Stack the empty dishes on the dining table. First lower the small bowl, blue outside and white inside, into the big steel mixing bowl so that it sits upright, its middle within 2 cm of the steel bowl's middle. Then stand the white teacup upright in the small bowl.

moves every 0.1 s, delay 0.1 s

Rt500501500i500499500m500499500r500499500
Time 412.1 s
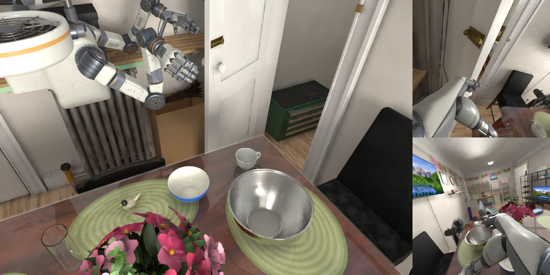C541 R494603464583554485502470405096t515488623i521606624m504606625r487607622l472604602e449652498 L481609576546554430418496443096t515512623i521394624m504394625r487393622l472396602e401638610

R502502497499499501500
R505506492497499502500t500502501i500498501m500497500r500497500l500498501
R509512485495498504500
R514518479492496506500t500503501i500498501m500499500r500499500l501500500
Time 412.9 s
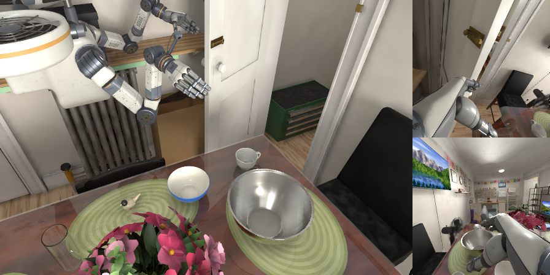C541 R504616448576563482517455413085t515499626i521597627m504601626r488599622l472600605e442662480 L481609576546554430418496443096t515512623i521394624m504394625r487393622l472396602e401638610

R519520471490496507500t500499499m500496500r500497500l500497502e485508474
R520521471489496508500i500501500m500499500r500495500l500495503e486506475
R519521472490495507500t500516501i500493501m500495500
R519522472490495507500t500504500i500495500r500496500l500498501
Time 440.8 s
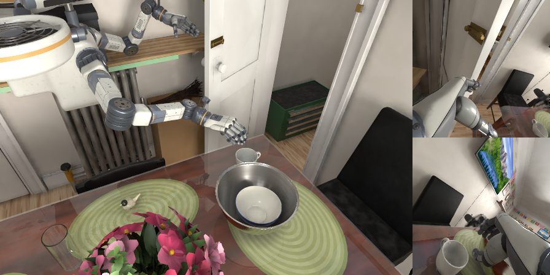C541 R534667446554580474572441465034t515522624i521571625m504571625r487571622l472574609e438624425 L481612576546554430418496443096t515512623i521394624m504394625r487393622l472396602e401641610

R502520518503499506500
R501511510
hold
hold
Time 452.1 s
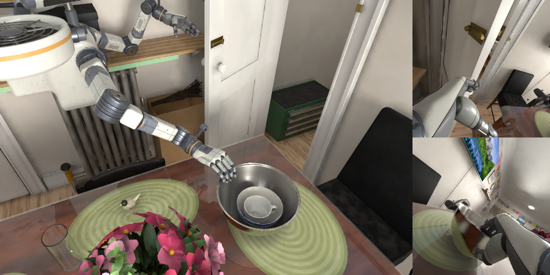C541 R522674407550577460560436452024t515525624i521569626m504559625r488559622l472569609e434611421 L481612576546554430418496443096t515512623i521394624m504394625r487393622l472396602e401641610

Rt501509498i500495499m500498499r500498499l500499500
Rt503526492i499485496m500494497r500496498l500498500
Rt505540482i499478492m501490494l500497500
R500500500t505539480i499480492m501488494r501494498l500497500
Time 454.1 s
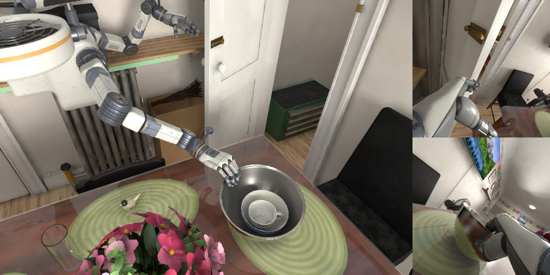C541 R528675403550577460560436452000t516543620i517556623m505553624r489553620l473561608e435614421 L481612576546554430418496443096t515512623i521394624m504394625r487393622l472396602e401641610

hold
hold
R500501501
R500502503t500520490i503485494m500491495l500498500
R501503504t500507497i501495498m500497498r500499500l500499500
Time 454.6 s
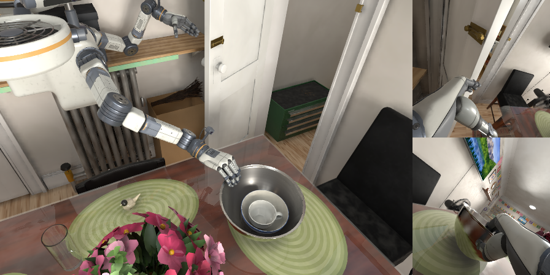C541 R528675404550577460560436452000t516543620i518556623m505553624r489553620l474561609e435615422 L481612576546554430418496443096t515512623i521394624m504394625r487393622l472396602e401641610

R501503504t500499500i499501500m500501500r500501500l500501500
Rt500497500i497503500m500503500r500504500l499503500
Rt500496500i499505500m500505500r500505500l499504500
Ri499502500l499504500
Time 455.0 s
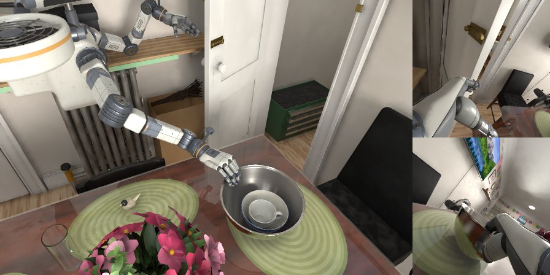C541 R528676405550577460560436452005t516537621i517559623m505556624r489557620l474564609e435616422 L481612576546554430418496443096t515512623i521394624m504394625r487393622l472396602e401641610

Ri500498500l500502500
Rr500501500
Rt500498500i500502500m501508500r500507501l500502500
Rt499494502i500507502m500508501r500508501l499503500
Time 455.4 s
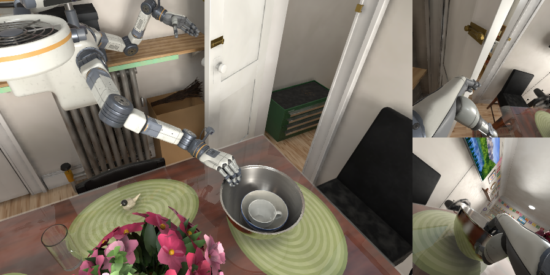C541 R528676405550577460560436452010t516534621i517558623m505560624r489560620l474567609e435616422 L481612576546554430418496443096t515512623i521394624m504394625r487393622l472396602e401641610

Rt499491503i502508502m499507501r499507501l499503500
Rt499491503i502506502
Rt499495501i503504501m499502500r499503500l500502500
R499498501t500499500
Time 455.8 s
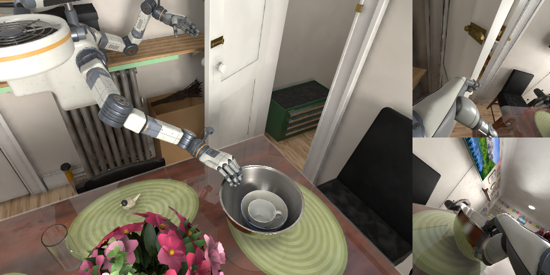C541 R528676405550577460560436452027t515525624i520567625m504567625r488568621l473570609e435616422 L481612576546554430418496443096t515512623i521394624m504394625r487393622l472396602e401641610

R499495501t500499500i501504500m500503500r500503500l500503500
R498491502
R497487503t500497500i500504500m500504500r500503500l500503500
R495483504500500499500
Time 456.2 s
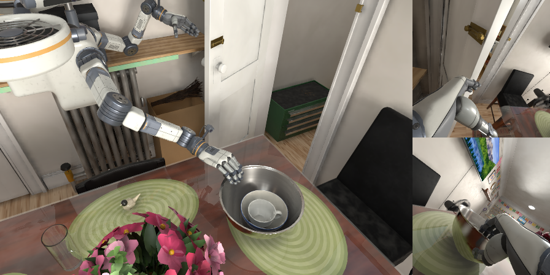C541 R527672406550577460560436452033t515523624i521571625m504571625r487571621l473573609e434613421 L481612576546554430418496443096t515512623i521394624m504394625r487393622l472396602e401641610

R493480505499500498500t500494500i500505500m500505500r500506500l500505500
R489476508498500498500t500483500i500516500m500516500r500515500l499516500
R487473511498500498500t500482500i500518500m500518500r500517501l500515500
R484469513497500496500m500513500r500513500
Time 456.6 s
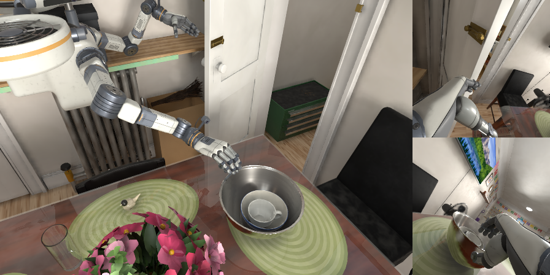C541 R523662409552574458558433453062t515509625i521585626m504586626r487585622l472588609e432604420 L481612576546554430418496443096t515512623i521394624m504394625r487393622l472396602e401641610

R482467515496500495500l500503499
R484473512497500496500l500503499
R489482508498500497500
R495491504
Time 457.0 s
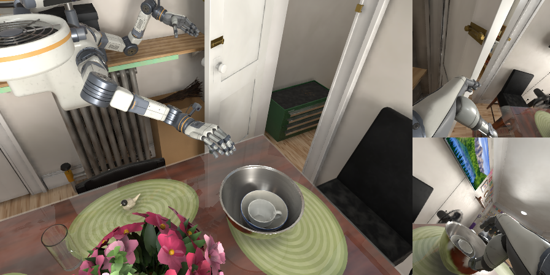C541 R516650414557569454553427457073t515503624i521591625m504591625r487591622l473593608e428595420 L481612576546554430418496443096t515512623i521394624m504394625r487393622l472396602e401641610

hold
hold
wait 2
R500501500
R500502500
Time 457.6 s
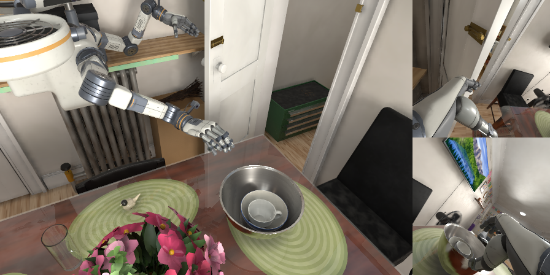C541 R516649415557568454553427457073t515503624i521591625m504591625r487591622l473593608e428595420 L481612576546554430418496443096t515512623i521394624m504394625r487393622l472396602e401641610

hold
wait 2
Rt505502501i501503500m500501500
Rt532521499i502515497m500510500r500504500
Rt553546487i503529490m500532497r499514499l497505498
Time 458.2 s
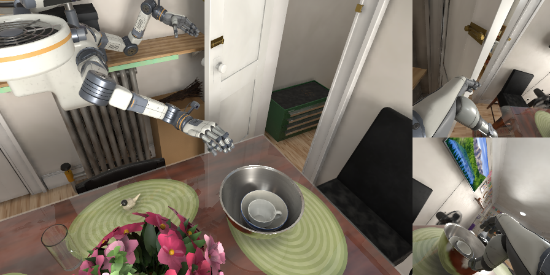C541 R516650414557568454553427457073t518504625i521593625m504591626r487591622l473593608e428595420 L481612576546554430418496443096t515512623i521394624m504394625r487393622l472396602e401641610

Rt549568468i505544476m500544489r497534491l492517491
Rt516575455i504537475m501547479r496541483l490524484
Rt488559461i503520483m501526484r497531483l491522482
Ri501507493m500513489l495511489
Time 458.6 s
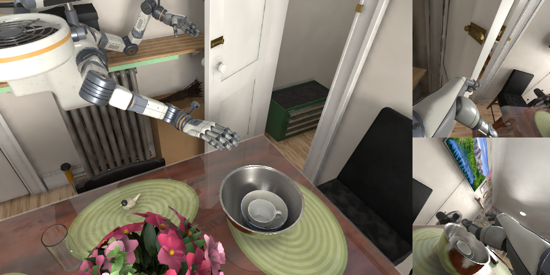C541 R516650415557568454553427457044t574583587i526640601m504645611r484631610l464613596e428595420 L481612576546554430418496443096t515512623i521394624m504394625r487393622l472396602e401641610

Rt490510493i499498502m500502497l498505494
Rt497494506i493478519m499481512r500493506l499500499
Rt495479513i490445530m499432518r502455517l501483511
Rt484465513i493419522m501403485r505413497l510441513
